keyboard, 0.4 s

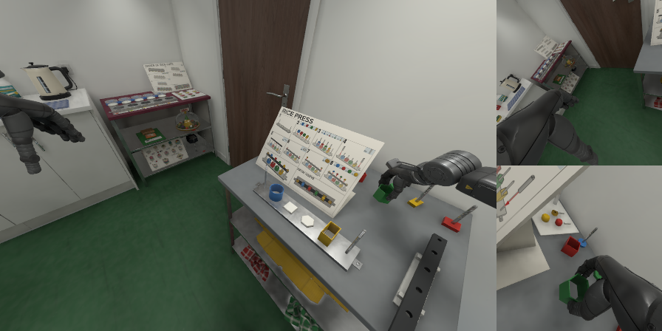R 510 445 415, 0 100 0, 31 0 95, 46, tips 15 16 124, 24 77 125, 6 77 126, -10 42 57, -22 41 51. L -409 202 300, 0 100 0, 10 0 -100, 96, tips 15 12 123, 21 -106 124, 4 -106 125, -13 -107 122, -28 -104 102. Base. Head -6 33. Camera 526, 1 62 78, 100 -1 0

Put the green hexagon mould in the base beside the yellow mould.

R> a3 r85 s3 e6 x15 thumb 0 -9 2 index 0 3 0 middle 0 4 1 ring 0 1 -1
